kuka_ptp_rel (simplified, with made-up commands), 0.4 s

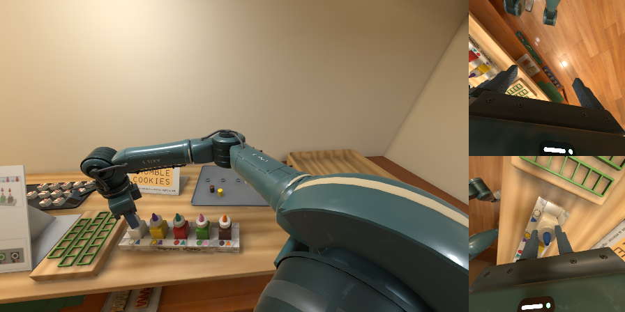R joints 85 22 -87 80 -95 90 -23, 523 -86 102, 0 0 -100, 99 -16 0, 32. L joints 115 48 -86 126 -63 98 -99, 316 156 280, 0 0 -100, 0 100 0, 110. Torso joints 384. Base. Head -48 31. Camera 89 -67 515, 57 -63 -52, -74 -67 0

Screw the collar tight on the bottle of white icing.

R: PTP_REL {A1 -0.03, A2 0.00, A3 0.04, A4 0.02, A5 0.00, A6 -0.01, A7 0.09}
R: GRIP(43.0)
